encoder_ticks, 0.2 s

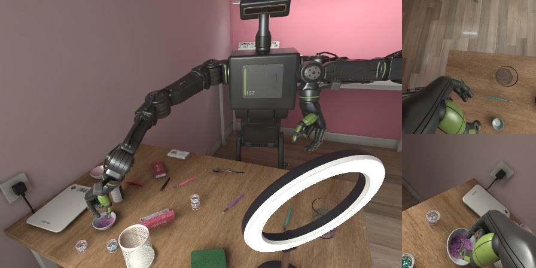R joints 79 36 -98 36 59 -72 101, 619 -513 50, 8 2 -100, 2 -100 -2, 10, tips 15 29 125, 15 64 125, 6 44 74, -10 40 66, -22 39 60. L joints 101 44 -90 127 -89 93 22, 402 125 226, 43 -48 -77, 29 -73 62, 47, tips 15 -16 124, 24 -77 125, 6 -78 125, -10 -40 66, -21 -39 59. Torso joints 374. Base. Camera 1119 -17 621, -87 -23 -45, -21 97 -8
2941,2457,935,2453,2715,1225,3197,10,15,29,125,15,64,125,6,44,74,-10,40,66,-22,39,60,3199,2545,1021,3490,1033,3109,2301,47,15,-16,124,24,-77,125,6,-78,125,-10,-40,66,-21,-39,59,374,0,0,2048

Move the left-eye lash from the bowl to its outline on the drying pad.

2935,2455,936,2450,2714,1229,3198,14,15,26,125,15,67,125,6,44,74,-10,40,66,-21,39,60,3199,2545,1021,3490,1033,3109,2301,47,15,-16,124,24,-78,125,6,-78,125,-10,-40,66,-21,-39,59,374,0,0,2048
